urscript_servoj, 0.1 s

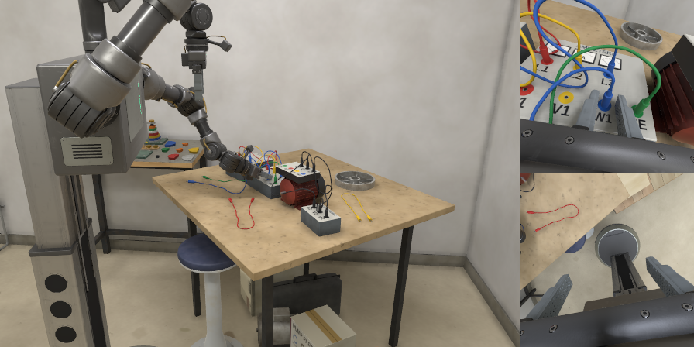R joints 139 -4 -87 109 -69 45 -147, 314 56 523, 0 0 -100, 0 -100 0, 110. L joints 58 59 -120 88 32 -52 -78, 574 540 80, 80 38 -47, 43 -90 0, 25. Torso joints 846. Base. Camera 367 -1183 709, 9 94 -34, 99 -10 0
servoj([2.4191, -0.0745, -1.5118, 1.8945, -1.2048, 0.7801, -2.5656]) # right
rq_move(0) # right
servoj([1.0045, 1.0238, -2.0874, 1.5363, 0.5570, -0.9064, -1.3646]) # left
rq_move(196) # left
set_torso([0.846])
set_base([0.000, 0.000, 0.0000])

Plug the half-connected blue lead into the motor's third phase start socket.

servoj([2.4184, -0.0754, -1.5129, 1.8938, -1.2046, 0.7793, -2.5662]) # right
servoj([1.0080, 1.0332, -2.0871, 1.5526, 0.5522, -0.9091, -1.3676]) # left
set_base([0.000, 0.000, 0.0005])
